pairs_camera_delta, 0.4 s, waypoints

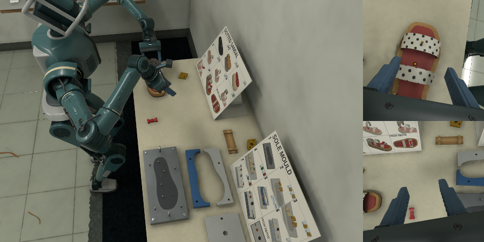R -46 -134 1246, 52 34 78, 36 74 -56, 48. L -158 -308 1634, 10 94 32, -98 14 -12, 72. Base. Camera 1251, 2 -60 -80

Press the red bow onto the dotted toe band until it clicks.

R: position x=+0 y=+0 z=+0 | L: position x=+2 y=+118 z=-88 rotation rx=+0.4 ry=-1.6 rz=-1.8 | base forward=+0 left=+0 turn_left=+0.0
